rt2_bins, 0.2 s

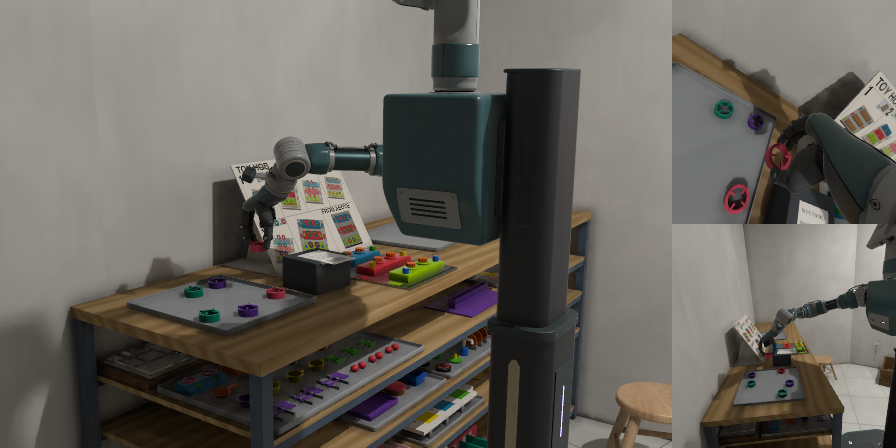R 606 -145 117, -1 -1 -100, 99 -17 -1, 34, tips 15 22 124, 24 71 125, 6 70 125, -10 42 56, -22 41 51. Base. Camera -500 1061 484, 58 -79 -20, -80 -59 0

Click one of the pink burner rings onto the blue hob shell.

0 125 92 131 128 128 143 205 128 128 128 128 128 128 128 128 128 128 128 128 128 128 128 128 128 128
